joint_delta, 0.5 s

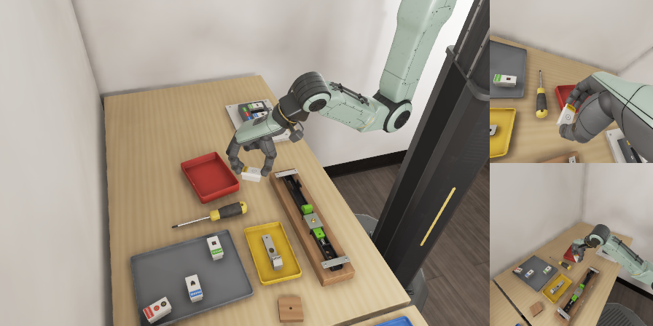R joints -38 -5 129 -23 -94 41, 448 203 118, 0 8 -100, 99 -17 -1, 46, tips 19 23 149, 31 88 150, 9 88 150, -14 52 67. Torso joints 684. Base. Camera 401 898 776, 7 -73 -68, -99 -10 1

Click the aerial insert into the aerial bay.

R715423567677577258485t502526494i499488497m499488496r500500500 B500500500
